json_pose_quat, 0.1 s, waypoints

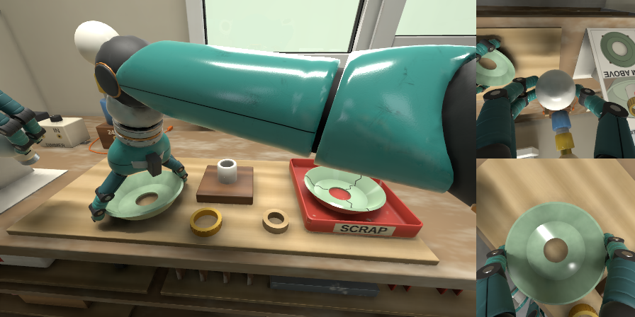R 460 240 36, 21 32 -92, 84 -54 1, 126, tips 0 -79 143, 12 77 145, -12 79 143. L 407 404 162, 37 17 -91, -6 99 16, 51, tips 0 35 145, 12 -33 146, -12 -33 146. Base. Head 9 29. Camera 196 15 277, 86 14 -49, 16 -99 0
{"right": {"position": [0.460, 0.240, 0.036], "rotation": [0.091, -0.861, -0.469, -0.174], "gripper": 0.126, "thumb": [0.000, -0.079, 0.143], "index": [0.012, 0.077, 0.145], "middle": [-0.012, 0.079, 0.143]}, "left": {"position": [0.407, 0.404, 0.162], "rotation": [0.190, -0.014, 0.978, 0.085], "gripper": 0.051, "thumb": [0.000, 0.035, 0.145], "index": [0.012, -0.033, 0.146], "middle": [-0.012, -0.033, 0.146]}, "base": [0.000, 0.000, 0.000], "head": [0.165, 0.510]}

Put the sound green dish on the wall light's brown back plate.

{"right": {"position": [0.472, 0.215, 0.079], "rotation": [0.092, -0.861, -0.469, -0.174], "gripper": 0.125, "thumb": [0.000, -0.068, 0.147], "index": [0.012, 0.068, 0.148], "middle": [-0.012, 0.070, 0.147]}, "left": {"position": [0.407, 0.403, 0.163], "rotation": [0.187, -0.014, 0.979, 0.084], "gripper": 0.037, "thumb": [0.000, 0.017, 0.141], "index": [0.012, -0.019, 0.143], "middle": [-0.012, -0.018, 0.143]}, "head": [0.182, 0.496]}
